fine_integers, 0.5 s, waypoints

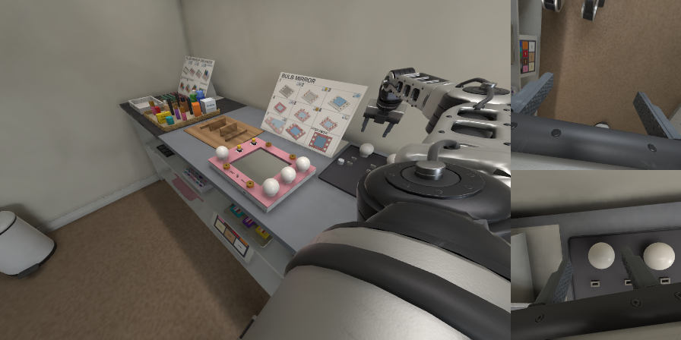R 169 -845 121, 4 -36 -93, -99 -10 0, 66. L 293 198 396, 0 0 -100, 0 100 0, 110. Base. Head -48 39. Camera 98 -63 432, 52 -57 -63, -74 -68 0
16937,-84492,12085,21325,-19214,3941,6599,29268,19847,39583,-4,-31415,20,11000,0,0,0,-8296,6875

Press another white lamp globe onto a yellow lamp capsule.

16869,-84439,10183,21300,-19226,3978,6599,29259,19864,39580,-3,-31416,10,11000,-2,2,1,-8292,6876
